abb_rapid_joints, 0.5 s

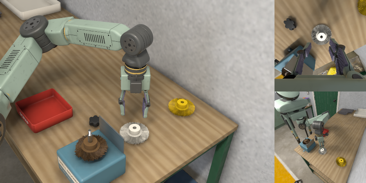R joints -53 106 72 108 69 101 -127, 667 -31 956, 0 0 -100, 92 -39 0, 56. Torso joints 592. Base. Camera 312 -716 1610, 37 70 -60, 90 -44 4
MoveAbsJ [-53.0,106.0,72.4,107.9,69.2,101.0,-126.5], vmax, fine, tool0;
g_MoveTo 55.9;
Set_torso [591.5];
Set_base [0.0,0.0,0.0];

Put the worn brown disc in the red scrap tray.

MoveAbsJ [-53.5,113.3,61.5,111.4,56.9,105.4,-135.6], vmax, fine, tool0;
Set_base [-0.1,0.0,0.0];
